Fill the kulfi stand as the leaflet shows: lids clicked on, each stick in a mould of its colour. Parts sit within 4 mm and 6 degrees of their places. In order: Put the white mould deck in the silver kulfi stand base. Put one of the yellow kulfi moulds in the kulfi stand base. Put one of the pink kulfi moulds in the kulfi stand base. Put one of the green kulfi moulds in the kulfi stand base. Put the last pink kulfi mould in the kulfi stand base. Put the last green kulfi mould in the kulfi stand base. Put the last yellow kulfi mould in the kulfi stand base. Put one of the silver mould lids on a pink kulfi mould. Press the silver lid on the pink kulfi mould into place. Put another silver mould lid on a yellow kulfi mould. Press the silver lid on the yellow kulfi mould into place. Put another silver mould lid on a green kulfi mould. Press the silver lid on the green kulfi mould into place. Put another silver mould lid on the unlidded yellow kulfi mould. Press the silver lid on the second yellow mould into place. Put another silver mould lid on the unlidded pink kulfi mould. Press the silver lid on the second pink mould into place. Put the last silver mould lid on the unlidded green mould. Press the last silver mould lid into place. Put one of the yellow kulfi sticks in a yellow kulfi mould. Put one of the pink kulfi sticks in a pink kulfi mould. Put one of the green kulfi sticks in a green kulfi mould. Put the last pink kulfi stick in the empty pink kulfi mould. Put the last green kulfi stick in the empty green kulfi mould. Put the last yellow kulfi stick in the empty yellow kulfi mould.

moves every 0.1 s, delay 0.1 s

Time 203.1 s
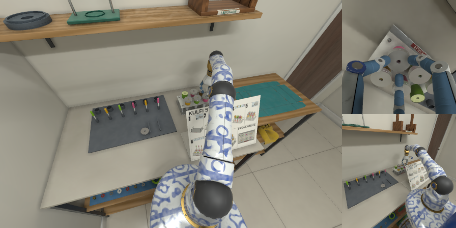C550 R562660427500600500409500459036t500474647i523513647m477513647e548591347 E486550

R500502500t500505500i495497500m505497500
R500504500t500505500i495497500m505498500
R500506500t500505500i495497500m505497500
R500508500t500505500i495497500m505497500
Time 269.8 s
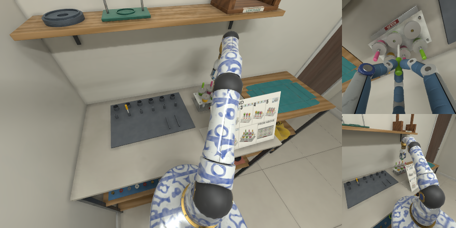C550 R574633430505598517431491572008t500489646i509505646m487507646e548579342 E486550

hold
hold
hold
R499508500499500500500
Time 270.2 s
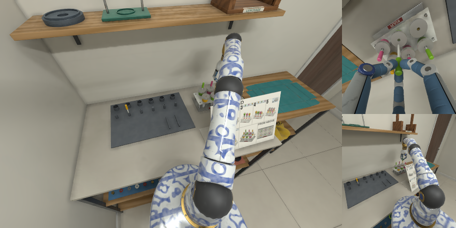C550 R577635431505598517431491572008t500489646i509505646m487507646e550582343 E486550

R499515499498500501500
R499517499
R500515499
R500516499
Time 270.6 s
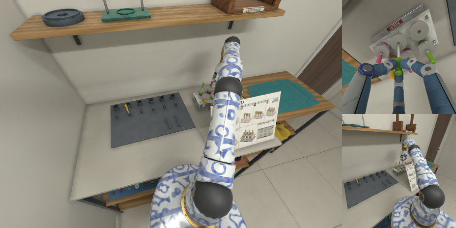C550 R577640431504599515431492572008t500489646i509505646m487507646e550583344 E486550

R500518500
R500519500
R500519500
R500515500
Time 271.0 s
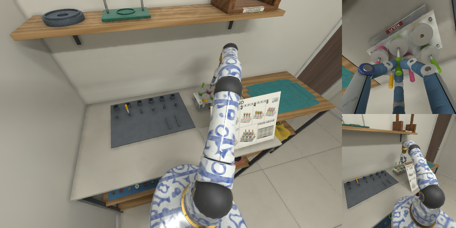C550 R577648431504599515431492572008t500489646i509505646m487507646e550583344 E486550

R500510500
R500506500
R500504499
hold
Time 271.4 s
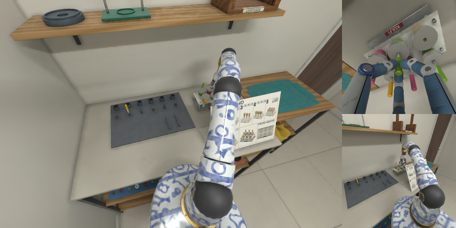C550 R577653431504599515431492572008t500489646i509505646m487507646e550584344 E486550

R500500500
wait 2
Rt500505497i493497496m508496496
R500499500t500502499i498499499m503498499
Rt500499500i501500500m499500500
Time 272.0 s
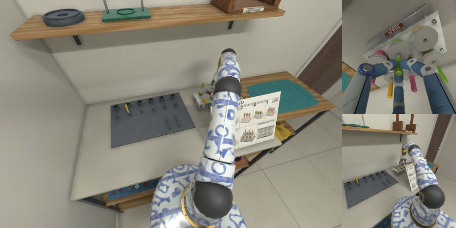C550 R577653431504599515431492572009t500488646i509505646m487507646e550584344 E486550

Rt500499500i501501500m499501500
Rt500498500i501501500m498501500
Rt500498500i502501500m498501500
Rt500495500i505503500m496502500
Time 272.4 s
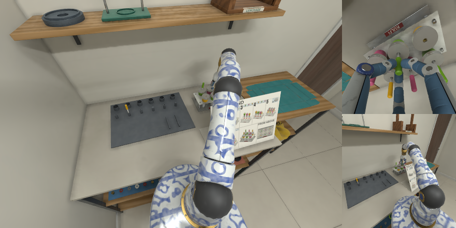C550 R577653431504599515431492572013t500486646i511506646m485508646e550583344 E486550

R500499500t500498500i503502500m499501500
R500489500t500493500i507504500m494504500
R499477500t500491500i509505500m493505500
R485476497m494504500
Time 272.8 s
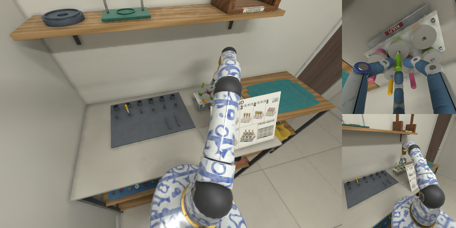C550 R577650431504599515431492572024t500481646i516509646m482510646e550583344 E486550

R467482494500500501500
R453492492
R450500491500500501500
R448504490499499502500
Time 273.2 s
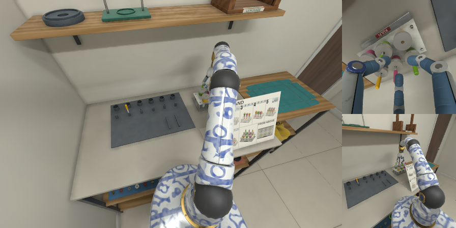C550 R562644428503599516431491572036t500474646i523513646m477513646e544574340 E486550

R448504490499499502500
R447505491500500502500
R447505491500500502500
R447504490
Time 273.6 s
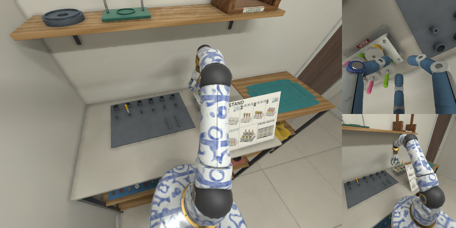C550 R539646424501599515431489571037t500474646i523513646m477513646e533566336 E486550

R448504490499499502500
R448504491
R448505491
R447505491500500502500
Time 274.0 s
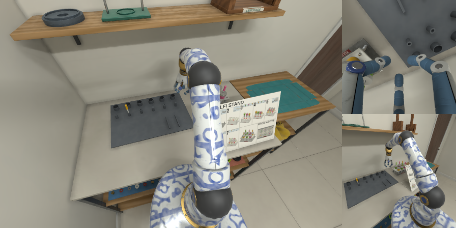C550 R516648420499599515430489571037t500474646i523513646m477513646e524563333 E486550

R448505491
R449505491500499502500
R448505491
R447504491500500502500e474506497
